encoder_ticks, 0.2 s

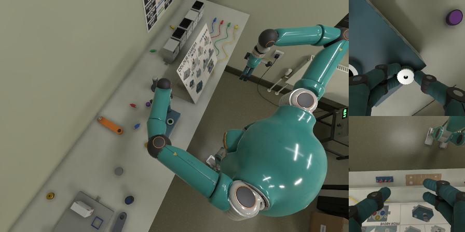R joints 106 112 -81 134 111 -88 -61, 300 -355 241, -1 0 -100, -25 97 1, 49, tips 0 -34 145, 12 33 147, -12 32 147. L joints 98 31 -79 68 -89 83 24, 552 36 89, 0 1 -100, 83 -56 0, 19, tips 0 19 145, 12 -17 146, -12 -18 146. Torso joints 463. Base. Camera 250 337 969, 24 -31 -92, -77 -64 2
3257,3325,1128,3570,3315,1046,1359,49,0,-34,145,12,33,147,-12,32,147,3159,2399,1144,2826,1032,2991,2320,19,0,19,145,12,-17,146,-12,-18,146,463,0,0,2048

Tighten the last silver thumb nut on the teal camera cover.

3257,3326,1128,3570,3315,1047,1359,50,0,-34,145,12,33,146,-12,33,147,3157,2398,1146,2828,1031,2992,1987,4,0,9,142,12,-10,144,-12,-10,144,463,0,0,2048
